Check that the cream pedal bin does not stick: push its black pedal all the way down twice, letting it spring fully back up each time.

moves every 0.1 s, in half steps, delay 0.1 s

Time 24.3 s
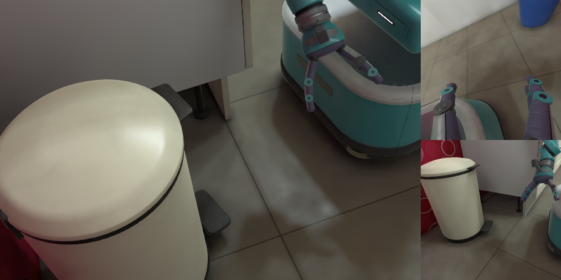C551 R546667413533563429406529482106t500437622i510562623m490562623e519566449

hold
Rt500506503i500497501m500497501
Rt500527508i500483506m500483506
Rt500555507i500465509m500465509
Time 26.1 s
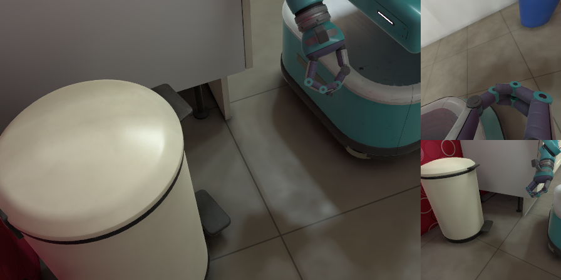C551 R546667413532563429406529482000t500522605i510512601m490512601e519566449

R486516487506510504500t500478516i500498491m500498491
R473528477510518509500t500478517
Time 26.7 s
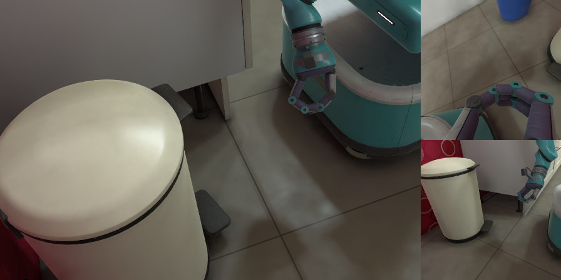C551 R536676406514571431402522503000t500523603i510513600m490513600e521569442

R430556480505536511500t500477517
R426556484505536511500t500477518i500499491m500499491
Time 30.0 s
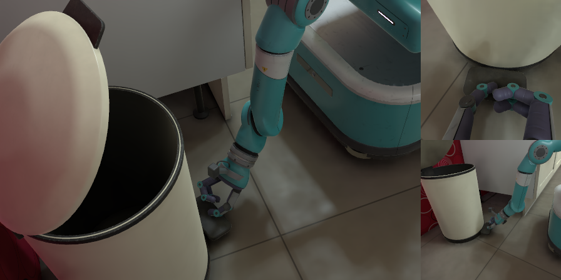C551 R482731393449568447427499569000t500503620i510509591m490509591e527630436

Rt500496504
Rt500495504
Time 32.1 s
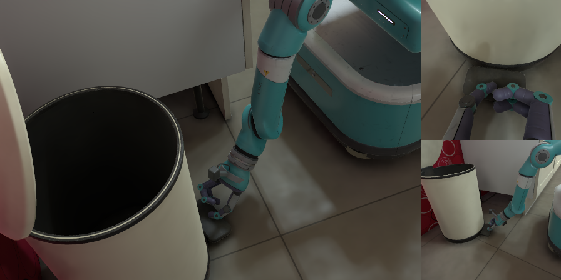C551 R482733393449568447427500569000t500502620i510509591m490509591e528634437

R502468506t500485508
R498448501t500487505
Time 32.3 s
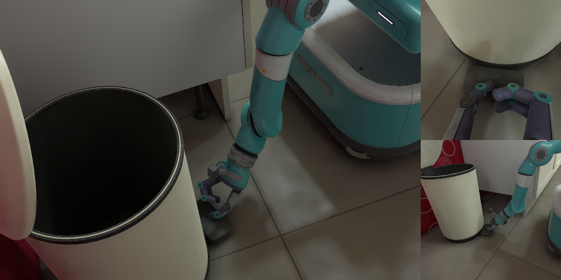C551 R482732394450569448427500569000t500495626i510509591m490509591e527632436

R496446502t500504498
R498458501t500510495
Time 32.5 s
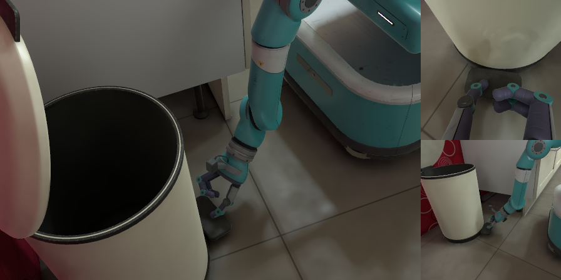C551 R482726394450569448427500569007t500488628i510509591m490509591e525625435

R498476501t500511495
R500490500
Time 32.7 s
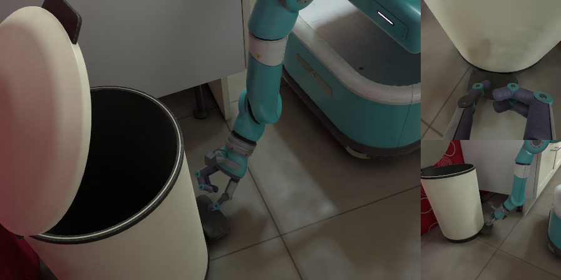C551 R481722394450569448427500569000t500495625i510509591m490509591e523620434

Rt500503498
R500500500
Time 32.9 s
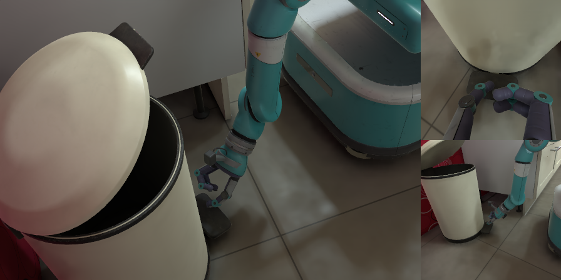C551 R482722394450569448427500569000t500499623i510509591m490509591e523619434

hold
hold
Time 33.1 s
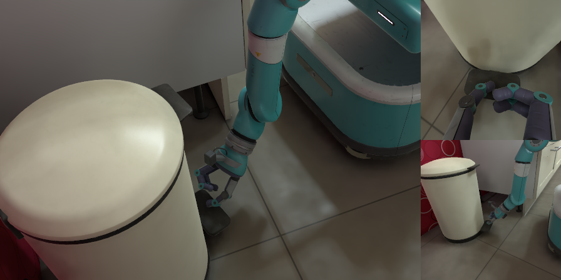C551 R482722394450569448427500569000t500500622i510509591m490509591e523619434

R500510500
R500520500
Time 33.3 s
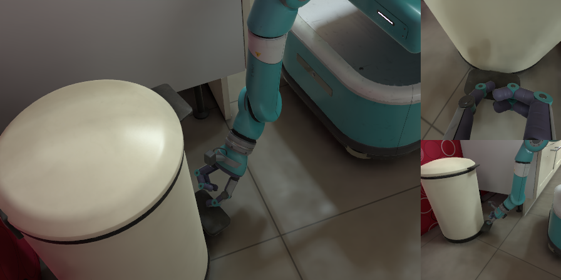C551 R481722394450569448427500569000t500500622i510509591m490509591e523619434

R502530499
R504534498
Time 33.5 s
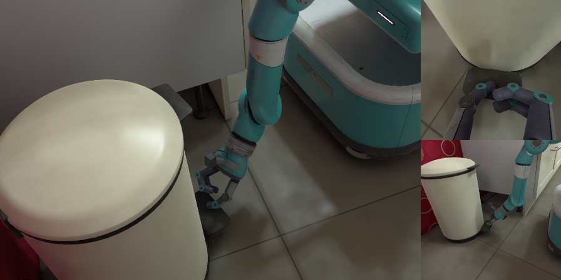C551 R481724394450569448427500569000t500500622i510509591m490509591e524621434

R506536498
R505548502t500499501
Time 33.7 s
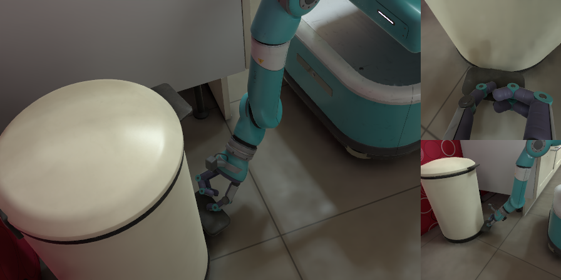C551 R482726393450568447427500569000t500502620i510509591m490509591e525624434

R505554507
R506554508t500497504
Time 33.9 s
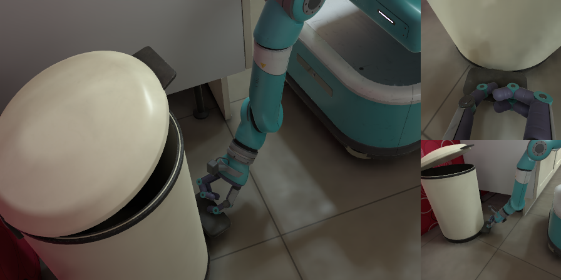C551 R482729392449568447427500569000t500504618i510509591m490509591e526627435

R504548509t500496504
R504542509t500496505
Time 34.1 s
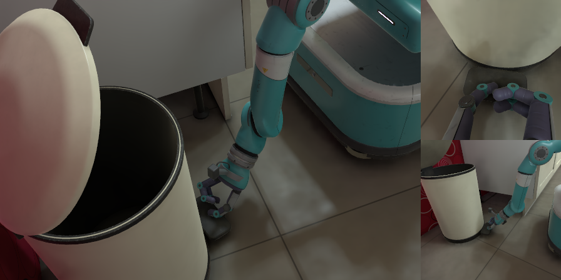C551 R482732392449568447427500569000t500504619i510509591m490509591e527631436

Rt500495505
R506524508
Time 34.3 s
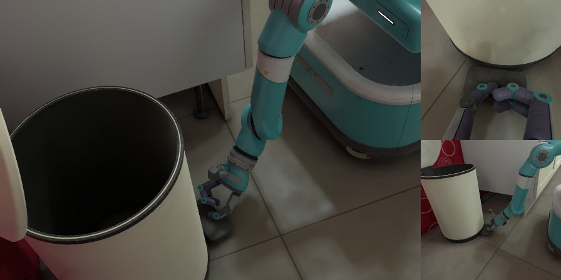C551 R482734392449568447427500569000t500504619i510509591m490509591e529634437

Rt500494505
Rt500493505
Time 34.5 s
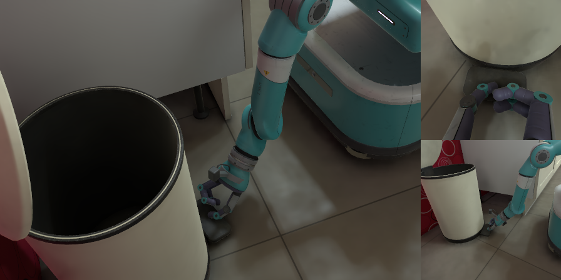C551 R482734392449568447427500569000t500504620i510509591m490509591e529634437

Rt500492506
R505510507t500491506
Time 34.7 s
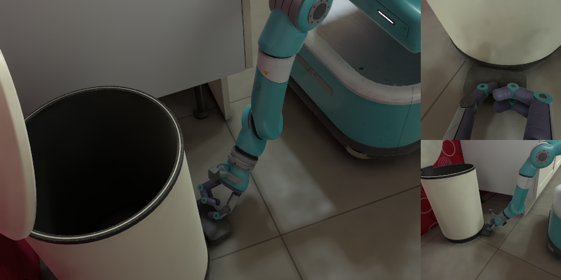C551 R482734393449568447427499569000t500504620i510509591m490509591e529634437

R503494507t500490507
R502472506t500490506
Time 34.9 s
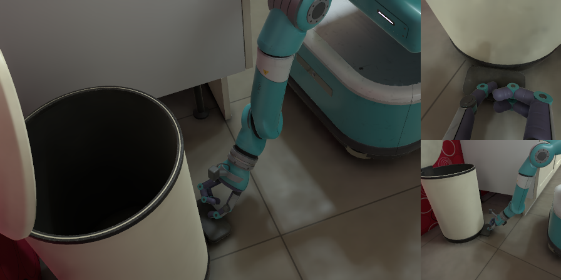C551 R482733393449568447427500569000t500502621i510509591m490509591e528633437

R500450504t500491505
R502430506t500501499
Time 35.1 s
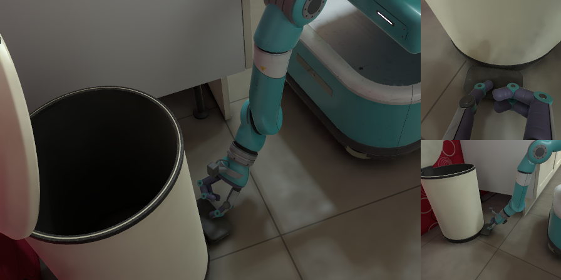C551 R482730394450569448427500569000t500495626i510509591m490509591e526629436

R508420508t500504497
R515418515t500505497
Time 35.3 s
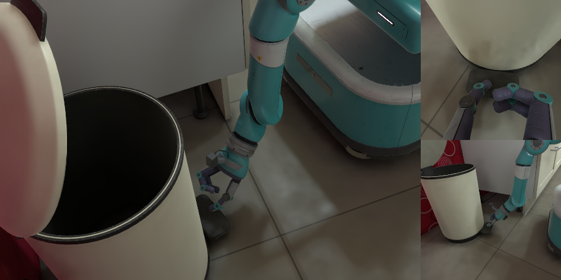C551 R482722394450569448427500569000t500495626i510509591m490509591e524621434

R522422526t500504497
R529430533
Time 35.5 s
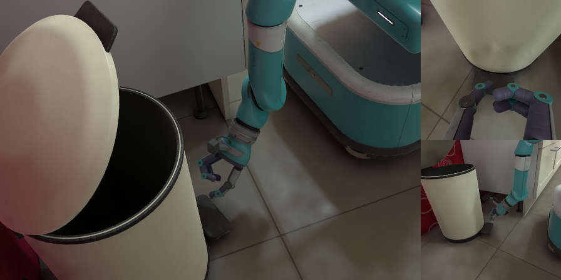C551 R484713396450569448427500569000t500498624i510509591m490509591e522612433

R536436539
R534450538
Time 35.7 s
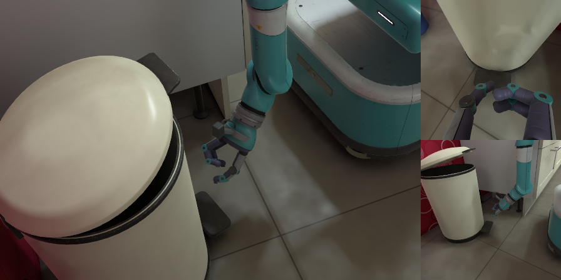C551 R488706400450569448427500569000t500500622i510509591m490509591e520603433

R529462531
R517480519
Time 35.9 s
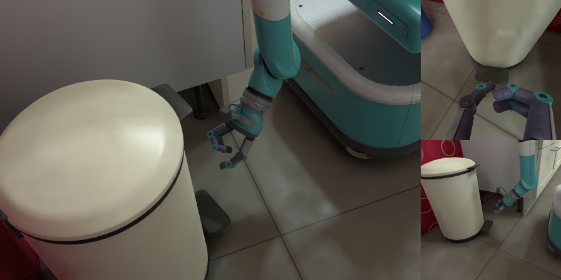C551 R491701404450569448427500569000t500500622i510509591m490509591e520597434

R508492508
hold
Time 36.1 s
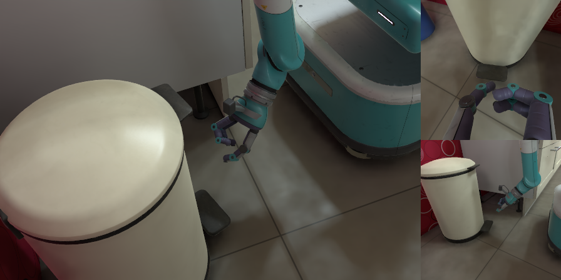C551 R493699406450569448427500569000t500500622i510509591m490509591e519594434

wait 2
Rt500494503i500502507m500502507
Rt500475506i500513523m500513523
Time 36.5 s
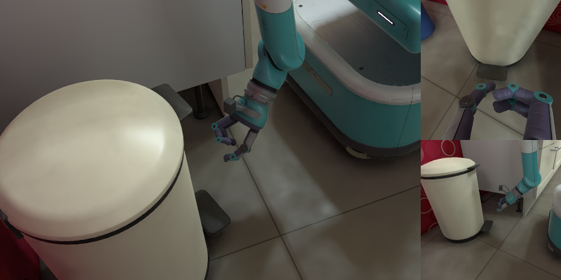C551 R493699405450569448427500569000t500500622i510509591m490509591e519594434

Rt500456505i500535532m500535532
Rt500447498i500548524m500548524
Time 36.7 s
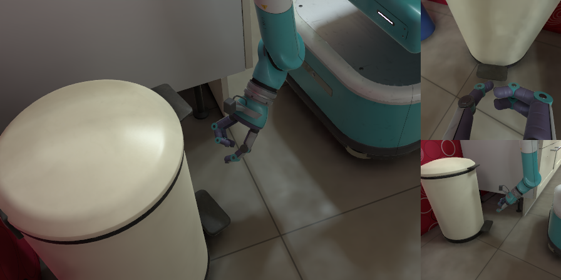C551 R493699405450569448427500569004t500493625i510512599m490512600e519594434

Rt500458494i500538511m500538511
Rt500474494
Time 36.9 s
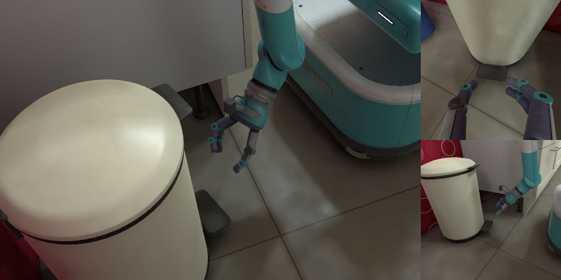C551 R493699405450569448427500569062t500462629i510539623m490539623e519594434

Ri500510498m500510498
Ri500505499m500505499
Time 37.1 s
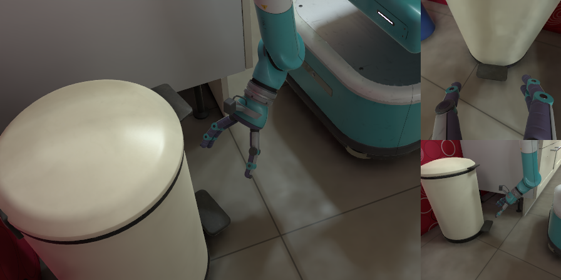C551 R493699405450569448427500569103t500440624i510558624m490558624e519594434

hold
hold
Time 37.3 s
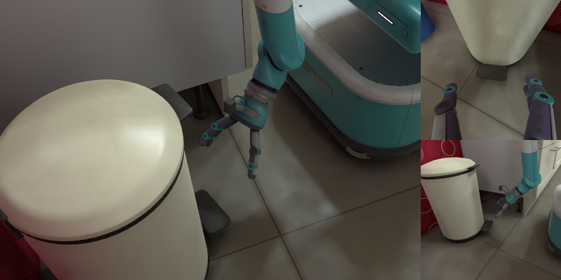C551 R493699405450569448427500569106t500436623i510561623m490561623e519594434

hold
hold
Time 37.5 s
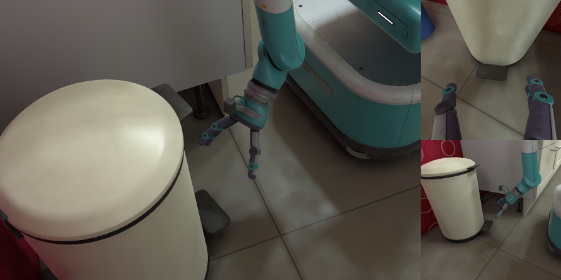C551 R493699405450569448427500569106t500436622i510563623m490563623e519594434

hold
hold
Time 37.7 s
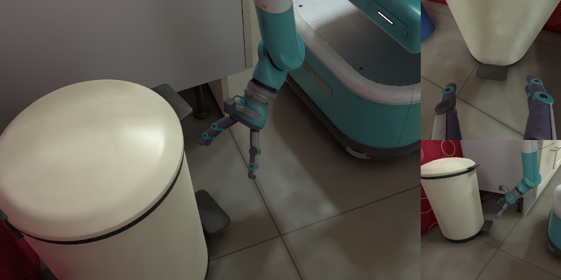C551 R493699405450569448427500569106t500436622i510563623m490563623e519594434

hold
hold
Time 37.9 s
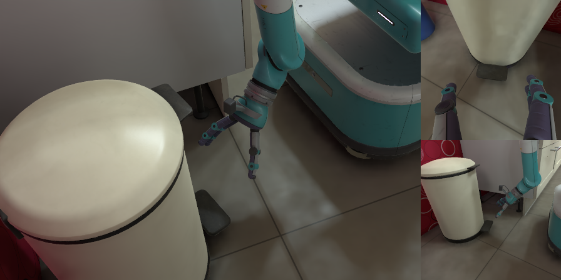C551 R493699405450569448427500569106t500436622i510563623m490563623e519594434

done
